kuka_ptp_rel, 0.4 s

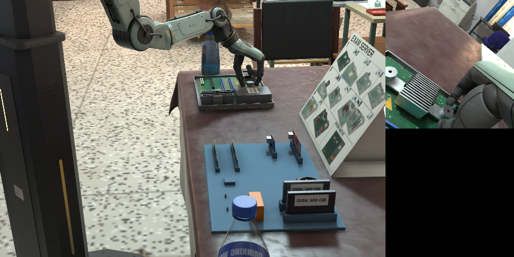R joints -1 17 76 -28 -66 48, 685 -59 820, 2 -2 -100, 75 -66 2, 15, tips 19 32 149, 20 80 150, 8 51 85, -13 49 79. Torso joints 730. Base. Camera -669 -1157 1398, 64 66 -40, 71 -70 -2

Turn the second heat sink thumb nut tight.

PTP_REL {A1 -1.23, A2 -4.33, A3 5.60, A4 -0.31, A5 -1.74, A6 0.50}
GRIP(14.0)
SET_middle({middle_x 0.1, middle_y -0.1, middle_z 2.7})
SET_ring({ring_x 0.0, ring_y -0.1, ring_z 1.0})
